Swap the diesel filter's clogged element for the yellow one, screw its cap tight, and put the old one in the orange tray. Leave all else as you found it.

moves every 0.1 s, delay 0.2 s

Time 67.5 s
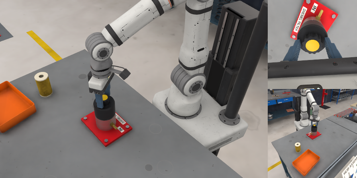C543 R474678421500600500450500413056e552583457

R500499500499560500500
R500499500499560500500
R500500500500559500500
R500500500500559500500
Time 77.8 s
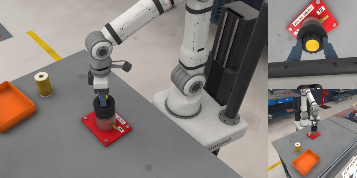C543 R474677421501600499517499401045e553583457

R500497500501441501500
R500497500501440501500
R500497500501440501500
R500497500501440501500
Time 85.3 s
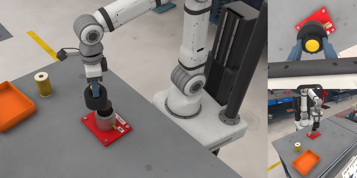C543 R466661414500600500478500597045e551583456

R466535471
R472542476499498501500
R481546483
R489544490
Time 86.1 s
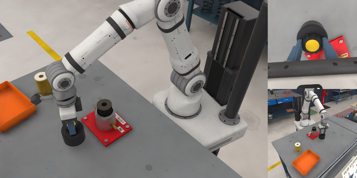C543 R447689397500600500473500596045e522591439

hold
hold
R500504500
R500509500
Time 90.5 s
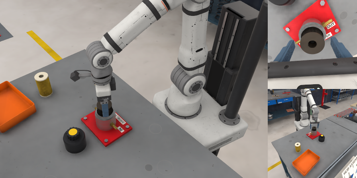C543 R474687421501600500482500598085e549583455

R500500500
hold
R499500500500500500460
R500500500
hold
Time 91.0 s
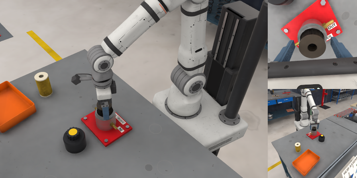C543 R474690421500600500482500598085e547583454

hold
hold
hold
hold
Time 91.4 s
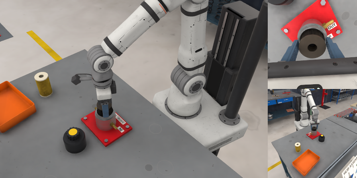C543 R474690421500600500482500598058e547583454

hold
R500499500
R500491500
R500481500
R500468500
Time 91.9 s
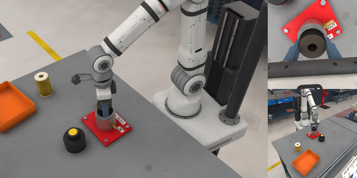C543 R474689421500600500482500598055e547583454

R500458500
R500452500
R500451501
R494459502500501500500
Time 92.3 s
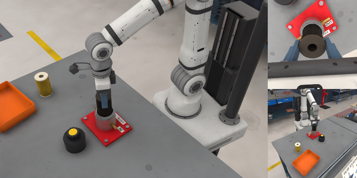C543 R474675421500600500482500598055e552583457

R485469503500503500500
R469481505500505500500
R456489507500507500500
R447495509500508500500
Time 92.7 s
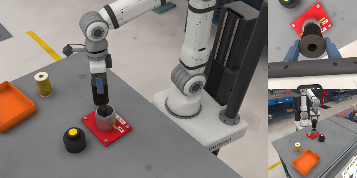C543 R470660421500600500484500599055e555583458

R444499510501508500500
R442502511501507501500
R442504511500506501500
R442504511500506501500
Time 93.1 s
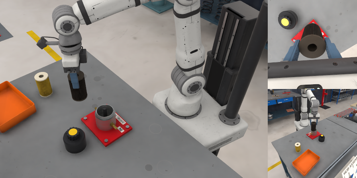C543 R448658425501600500495500600055e539584453

R442504510500505501500
R442504510500505501500
R442504510500505501500
R443505510500504500500
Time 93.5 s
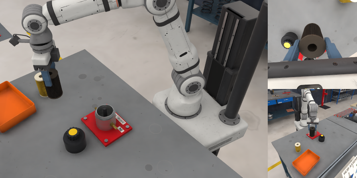C543 R425660430500600500502500600055e518590450

R443507510500504500500
R443511510500503501500
R445515510500503501500
R453522509500503501500
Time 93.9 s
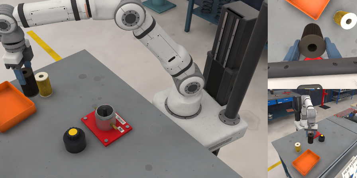C543 R398664434501600500509500600055e491608448

R462527507
R476527504
R488523502
R496514500
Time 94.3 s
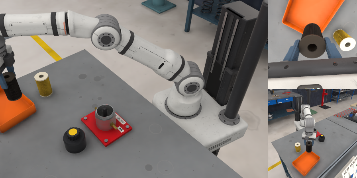C543 R383672437500600500512500599055e477622449

R499504500500501500500
hold
R501499500500500500500
hold
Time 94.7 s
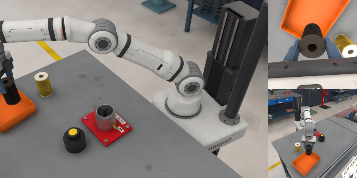C543 R381678437500600500513500599055e474627449

hold
R500506500
R500514500
R500522500
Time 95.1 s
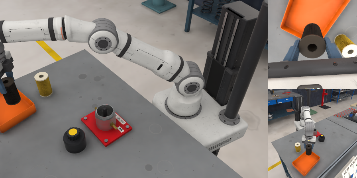C543 R382678437500600500512500599055e474626449

R500526500
R500526500
R500523500
R500518500
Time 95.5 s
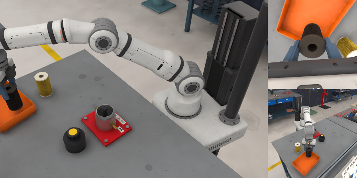C543 R382687437500600500512500599055e474626449

R500512500
R500506500
hold
hold
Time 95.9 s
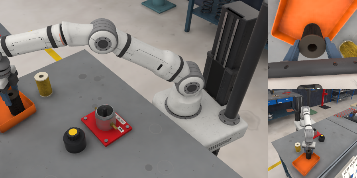C543 R382694437500600500512500599055e474626448

hold
R501500500
R501502500
R500504500
R500499500
hold
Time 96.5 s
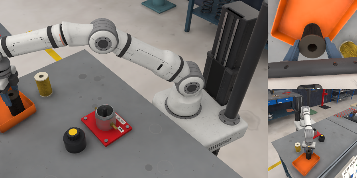C543 R382694437500600500512500599055e474626448

hold
hold
hold
hold
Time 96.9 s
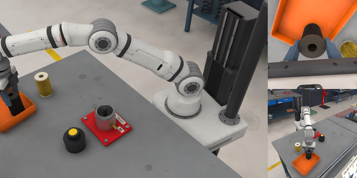C543 R381694437500600500512500599055e474626448

R500500500500500500512
hold
hold
hold
R501499501500500500520
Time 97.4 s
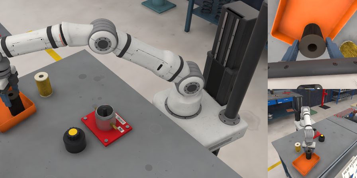C543 R381694437500600500512500599067e474627448

R501489501
R501476501
R502464502
R504461505500501500500
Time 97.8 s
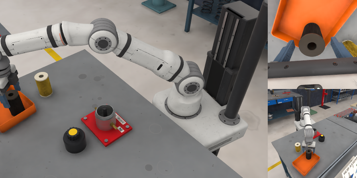C543 R382692438500600500512500599087e474626449

R511466516500502500500
R520474528500504500500
R528484539500506500500
R532493543500507500500
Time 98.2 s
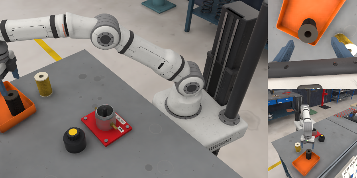C543 R384678442500600500514500599087e477623450

R532502544500508499500
R531506543500508499500
R523512533500506500500
R515516520501503500500
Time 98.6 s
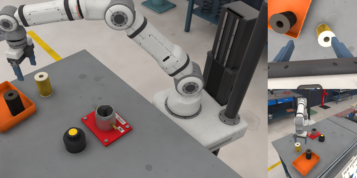C543 R398676461500600500526500597087e492606460

R507513509
R502506503
hold
R500500500
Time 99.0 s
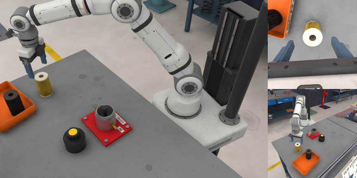C543 R402681466500600500528500596087e495604462

hold
R501507500
R501515500
R501523500
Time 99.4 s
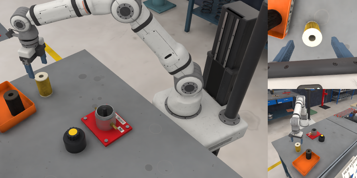C543 R402682467500600500528500596087e494604462

R501526500
R500525500
R500520500
R500512500
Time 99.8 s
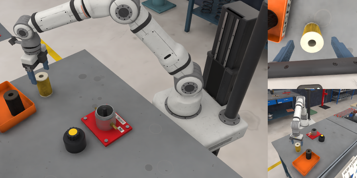C543 R403690466500600500528499596087e493605462

hold
hold
hold
R500500500500500500460
R500500500500500500460
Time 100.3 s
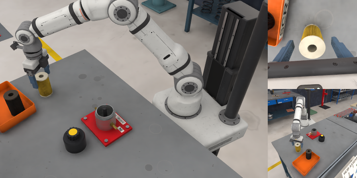C543 R403695466500600501528499596087e492606462

R500500500500500500460
hold
hold
hold
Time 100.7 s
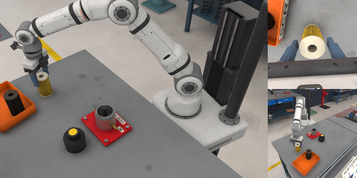C543 R403695466500600501528499596063e492606462

hold
hold
R500496500
R500488500
R501477500
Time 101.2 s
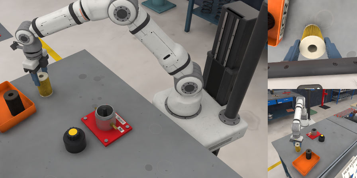C543 R403695466500600501528499596055e492606462

R501466500
R505459497
R513455492500499500500
R524456485500498500500
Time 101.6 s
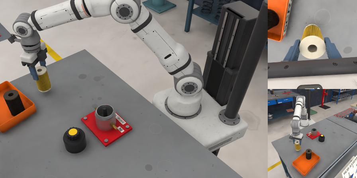C543 R403684466500600501528500596055e494605462

R534463479500496500500
R540472474500495500500
R544481472499494499500
R546486471499493499500
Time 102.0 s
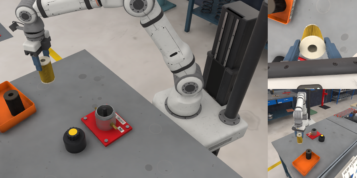C543 R415667458499600501524499597055e509595458

R546491471500493499500
R547493470500492500500
R547494470500492500500
R547493470500491499500
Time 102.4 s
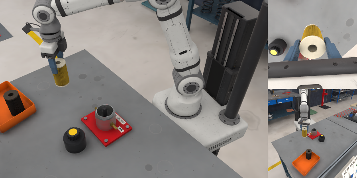C543 R432663448500600501515499599055e522589456

R547493470500491499500
R547494470499490499500
R547495470499489499500
R545498471500488499500
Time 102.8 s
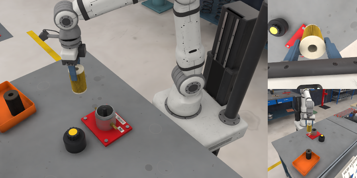C543 R451660436500600501503499600055e539584455

R541502473500489500500
R535505478499490500500
R524509485499493499500
R513511491500496499500
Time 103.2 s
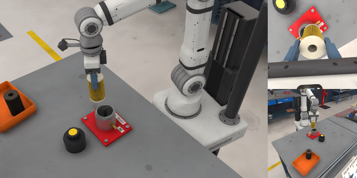C543 R468660424499600501487499599055e553583457

R505507495500498499500
hold
hold
hold
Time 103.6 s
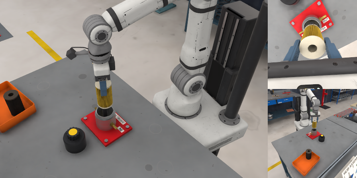C543 R474663421500600500481500598055e557583459

R500505500
R500510499
R499512499
R500512500
R500511500
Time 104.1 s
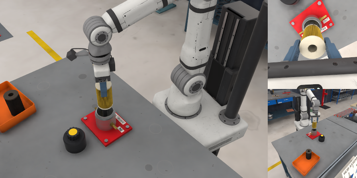C543 R474665421500600500481500598055e556583458

R500511500
R500513500
R501517500
R501519500
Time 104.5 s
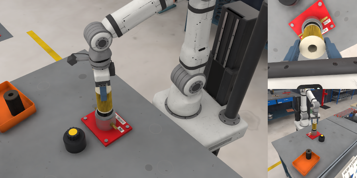C543 R473670421500600500481500598055e555583458

R501522500
R501525500500500500500
R501526500
R501523500
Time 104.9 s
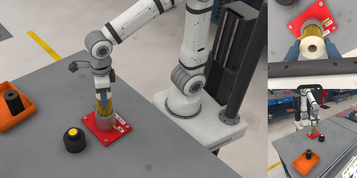C543 R473677421500600500481500598055e552583457

R501518500
R501514500
R501511500
R501507500
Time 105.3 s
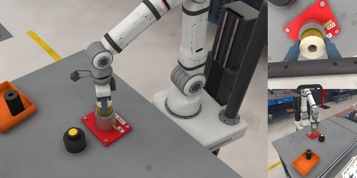C543 R473687421500600500481500598055e549583455

R502505501
hold
hold
R500500500
hold
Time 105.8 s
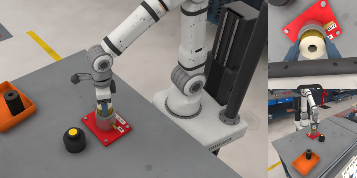C543 R473689421500600500481500598055e547583454

hold
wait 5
R500500500500500500513
hold
hold
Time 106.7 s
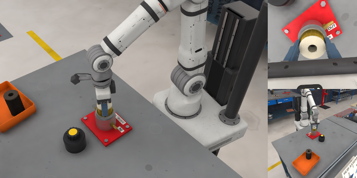C543 R473689421500600500481500598055e547583454

hold
R500500500500500500510
R501494500
R501485501
